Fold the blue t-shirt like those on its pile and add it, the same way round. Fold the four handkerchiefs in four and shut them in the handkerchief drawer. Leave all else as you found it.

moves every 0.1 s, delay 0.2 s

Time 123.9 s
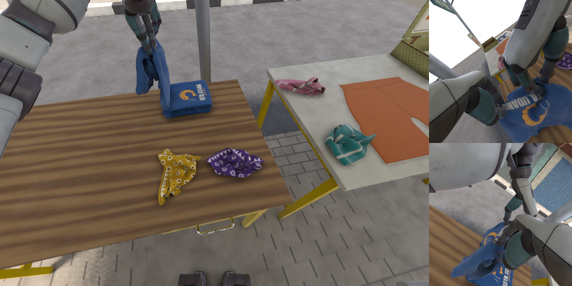C556 R448569397499600500478500598000t520551651i531572654m505572654e560488331 L441572428500600500403500478000t525450652i528428655m506433653e393553323 E500556

R484490490 L484491490e485496491
R483491488 L483493488
R483491488 L483493488
R483491488 L483493489
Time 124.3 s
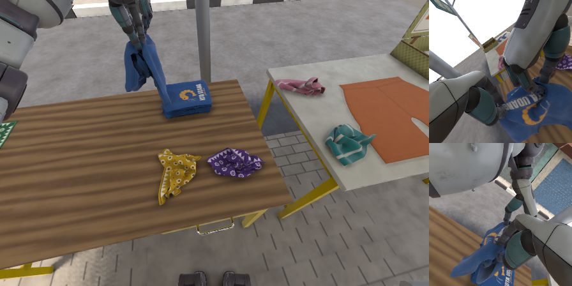C556 R441564394500600500478500598000t520551651i531572654m505572654e554485329 L434567425500600500403500478000t525450652i528428655m506433653e389550321 E500556

R484492487 L484494488
R490497483e493491495 L490498483
R496502478 L496503478
R500506475 L500506475
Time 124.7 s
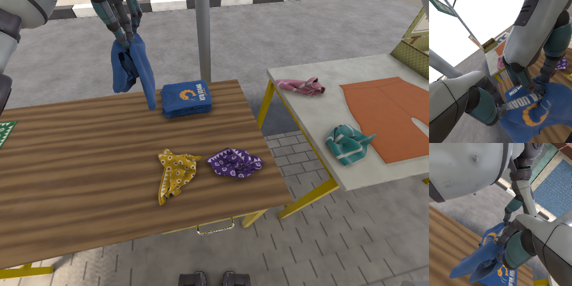C556 R434560388500600500478500598000t520551651i531572654m505572654e549483328 L428564419500600500403500478000t525449652i528428655m506433653e383550317 E500556

R501505475 L500505475
R500505476 L500506475
R499506476e500492496 L500506475
R499506475 L499507475
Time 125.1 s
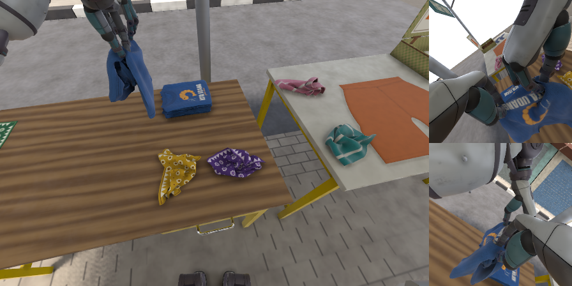C556 R434562378500600500478500598000t520551651i531572654m505572654e549480327 L427566409500600500403500478000t525449652i528428655m506433653e375555310 E500556

R499506474 L499505475
R500506475 L500507475e482506480
R500505476 L500506476
R500505476e497493496 L499506476500501500500
